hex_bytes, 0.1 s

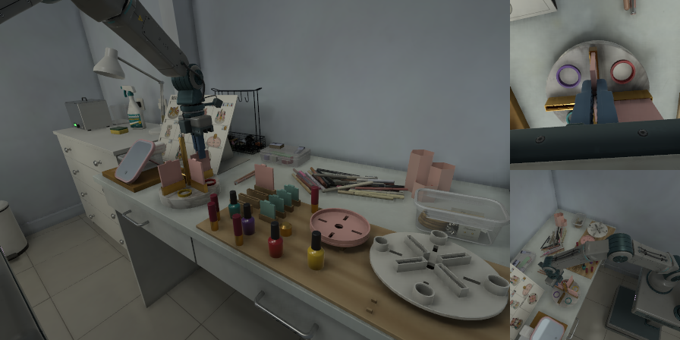R -185 233 735, 1 100 1, 72 -1 -69, 4. Base. Camera 349, -2 37 93, 100 7 0

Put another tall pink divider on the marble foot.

7FA801806800800800D12800800800
